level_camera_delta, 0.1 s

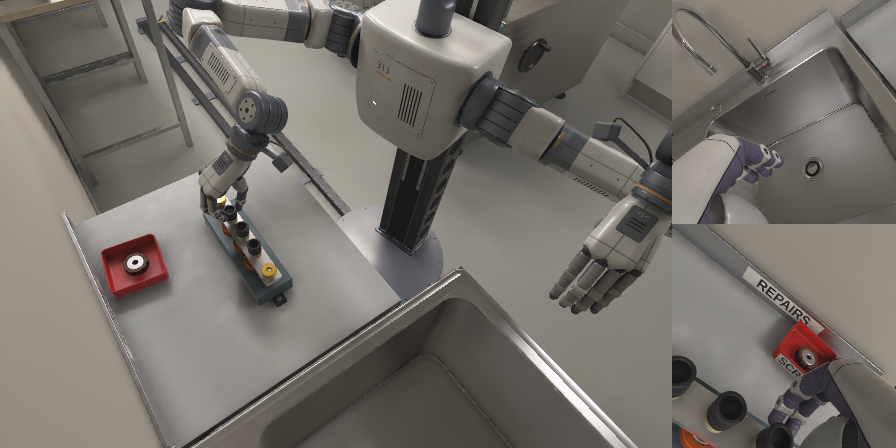R -182 724 546, 0 100 0, -82 0 -57, 20, tips 15 28 124, 24 64 125, 6 62 125, -10 43 56, -22 41 51. L 394 562 330, 0 100 0, 67 0 74, 96, tips 15 12 123, 21 -106 124, 4 -106 125, -13 -107 122, -28 -104 102. Base. Camera 1673, 4 81 58, 100 -5 0

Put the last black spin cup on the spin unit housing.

R500501500500500500504t500497500i500503500m501503500r500500500l500500500 L500500500 B500500500
